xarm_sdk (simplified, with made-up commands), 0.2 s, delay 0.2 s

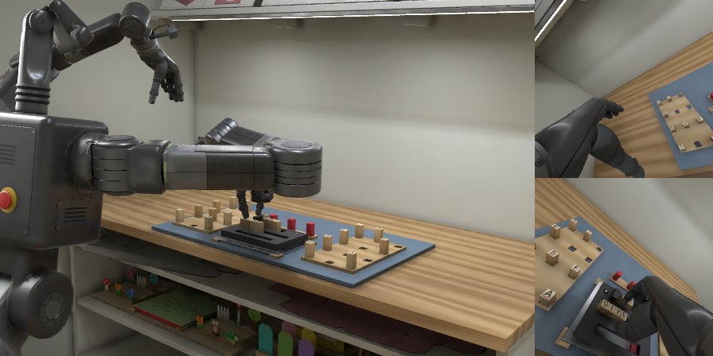R 470 -276 86, 1 -1 -100, 97 -24 1, 15, tips 15 25 124, 15 69 126, 7 43 69, -10 40 61, -22 39 56. L 514 17 345, 0 0 -100, -100 0 0, 96, tips 15 12 123, 21 -106 124, 4 -106 125, -13 -107 122, -28 -104 102. Base. Camera -835 -1013 466, 87 46 -19, 47 -88 2
right.set_servo_cartesian([469.6, -275.7, 85.8, 179.3, 0.2, 76.1])
right.set_gripper_position(137)
right.move_thumb(14.5, 25.5, 124.3)
right.move_index(15.0, 68.6, 125.8)
right.move_middle(6.6, 43.3, 69.5)
right.move_ring(-10.1, 40.1, 61.5)
right.move_little(-21.7, 38.8, 56.4)
left.set_servo_cartesian([513.6, 16.8, 345.2, 179.9, 0.1, -90.0])
left.set_gripper_position(850)
left.move_thumb(15.1, 12.0, 123.1)
left.move_index(21.1, -105.7, 124.2)
left.move_middle(4.0, -106.2, 125.3)
left.move_ring(-12.5, -106.9, 121.5)
left.move_little(-28.1, -104.4, 102.2)
base.move(0.0, 0.0, 0.0)

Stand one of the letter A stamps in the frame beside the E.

right.set_servo_cartesian([472.0, -187.8, 82.6, 179.7, -0.2, 77.3])
right.move_thumb(14.8, 25.6, 124.3)
right.move_index(14.9, 67.6, 125.8)
right.move_middle(6.6, 43.3, 74.5)
right.move_ring(-10.1, 40.2, 64.9)
right.move_little(-20.7, 39.6, 59.4)
left.set_servo_cartesian([514.3, 17.4, 345.0, 179.9, 0.1, -90.0])
